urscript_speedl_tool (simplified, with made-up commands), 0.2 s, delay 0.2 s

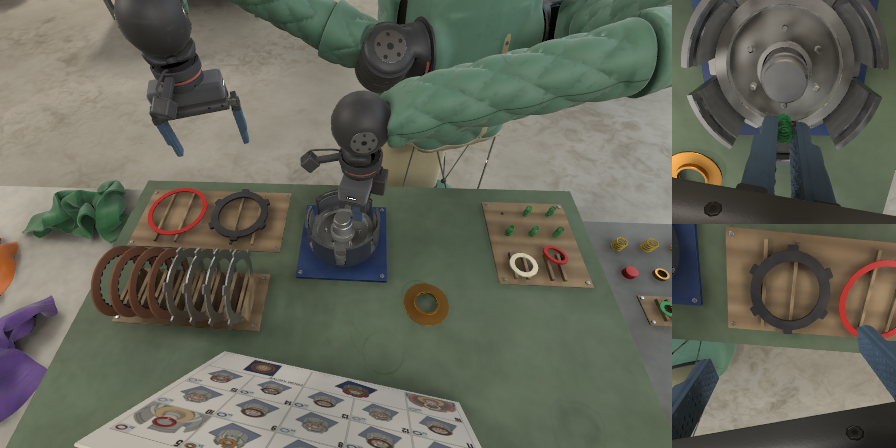R -247 398 468, 0 100 0, -97 0 -24, 110. L 21 513 385, 0 100 0, 29 0 96, 11. Camera 629, -4 82 57, 100 5 0

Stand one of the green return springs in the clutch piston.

right: speedl(in_tool([0.000, 0.000, 0.000, 0.00, 0.00, 0.00]), a=5)
right: rq_move(0)
left: speedl(in_tool([-0.005, 0.000, 0.077, -0.01, -0.01, 0.02]), a=5)
left: rq_move(255)
